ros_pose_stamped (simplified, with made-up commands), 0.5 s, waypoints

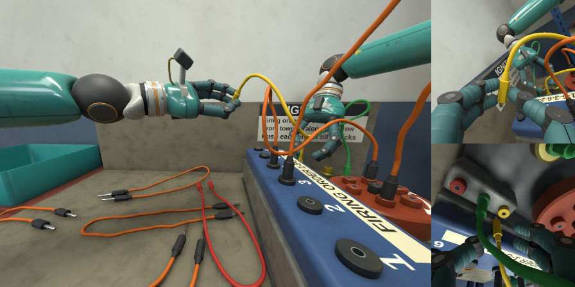R 541 -275 964, -23 36 -90, -84 -54 0, 26, tips 0 -22 145, 12 22 147, -12 20 147. L 535 -69 1093, 39 -92 3, -74 -33 -58, 8, tips 0 13 145, 12 -11 146, -12 -13 146. Base. Head -4 13. Camera 201 -7 1072, 97 -7 -23, -7 -100 0
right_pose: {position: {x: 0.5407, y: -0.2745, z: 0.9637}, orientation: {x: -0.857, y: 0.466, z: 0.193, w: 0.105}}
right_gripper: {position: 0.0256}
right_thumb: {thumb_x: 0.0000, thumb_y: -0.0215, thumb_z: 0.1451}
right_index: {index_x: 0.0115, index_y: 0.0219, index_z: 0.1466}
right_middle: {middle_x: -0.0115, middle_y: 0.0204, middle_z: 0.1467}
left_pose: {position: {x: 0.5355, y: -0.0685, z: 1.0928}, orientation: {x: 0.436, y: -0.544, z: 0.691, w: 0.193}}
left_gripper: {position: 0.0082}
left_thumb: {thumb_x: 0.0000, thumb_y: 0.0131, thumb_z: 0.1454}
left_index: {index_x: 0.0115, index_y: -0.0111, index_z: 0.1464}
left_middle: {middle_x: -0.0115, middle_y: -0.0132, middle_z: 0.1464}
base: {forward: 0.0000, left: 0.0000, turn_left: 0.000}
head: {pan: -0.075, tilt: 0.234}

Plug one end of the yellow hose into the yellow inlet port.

right_pose: {position: {x: 0.5482, y: -0.2979, z: 1.0426}, orientation: {x: -0.855, y: 0.470, z: 0.192, w: 0.106}}
right_gripper: {position: 0.0260}
right_thumb: {thumb_x: 0.0000, thumb_y: -0.0218, thumb_z: 0.1450}
right_index: {index_x: 0.0115, index_y: 0.0215, index_z: 0.1466}
right_middle: {middle_x: -0.0115, middle_y: 0.0206, middle_z: 0.1466}
left_pose: {position: {x: 0.5444, y: -0.0865, z: 1.1464}, orientation: {x: 0.535, y: -0.475, z: 0.695, w: 0.071}}
left_gripper: {position: 0.0000}
left_thumb: {thumb_x: 0.0000, thumb_y: 0.0027, thumb_z: 0.1412}
left_index: {index_x: 0.0115, index_y: -0.0005, index_z: 0.1427}
left_middle: {middle_x: -0.0115, middle_y: -0.0046, middle_z: 0.1429}
base: {forward: 0.0000, left: 0.0001, turn_left: 0.000}
